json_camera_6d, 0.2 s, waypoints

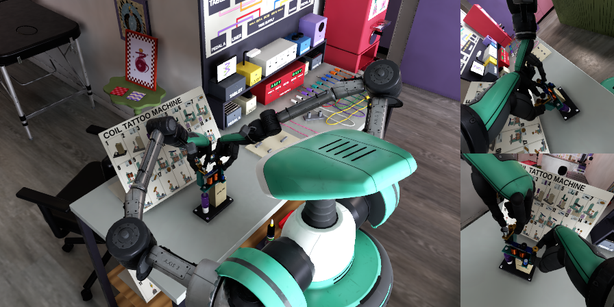R -27 37 1332, -30 89 35, -77 -44 47, 3, tips 15 35 124, 16 60 125, 6 45 63, -10 43 56, -22 42 51. L -90 35 1270, 3 76 65, -74 46 -50, 11, tips 15 -28 124, 15 -65 126, 7 -44 74, -10 -40 66, -21 -39 59. Base. Camera 1950, 0 -76 -65
{"right": {"position": [-0.027, 0.037, 1.332], "rotation": [-0.569, 0.126, -0.813, -0.765, -0.443, 0.467], "gripper": 0.003, "thumb": [0.015, 0.035, 0.124], "index": [0.016, 0.060, 0.125], "middle": [0.006, 0.045, 0.063], "ring": [-0.010, 0.043, 0.056], "little": [-0.022, 0.042, 0.051]}, "left": {"position": [-0.090, 0.035, 1.270], "rotation": [0.674, 0.469, -0.571, -0.738, 0.456, -0.497], "gripper": 0.011, "thumb": [0.015, -0.028, 0.124], "index": [0.015, -0.065, 0.126], "middle": [0.007, -0.044, 0.074], "ring": [-0.010, -0.040, 0.066], "little": [-0.021, -0.039, 0.059]}, "base": [0.000, 0.000, 0.000]}

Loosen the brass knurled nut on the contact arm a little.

{"right": {"position": [-0.027, 0.037, 1.332], "rotation": [-0.568, 0.127, -0.813, -0.766, -0.442, 0.467], "gripper": 0.000, "thumb": [0.017, 0.053, 0.117], "index": [0.019, 0.040, 0.117], "middle": [0.006, 0.045, 0.063], "ring": [-0.010, 0.043, 0.056], "little": [-0.021, 0.042, 0.051]}, "left": {"position": [-0.091, 0.035, 1.270], "rotation": [0.661, 0.481, -0.576, -0.750, 0.452, -0.483], "gripper": 0.011, "thumb": [0.015, -0.028, 0.125], "index": [0.015, -0.065, 0.126], "middle": [0.007, -0.044, 0.074], "ring": [-0.010, -0.040, 0.066], "little": [-0.021, -0.039, 0.059]}, "base": [0.000, 0.000, 0.000]}
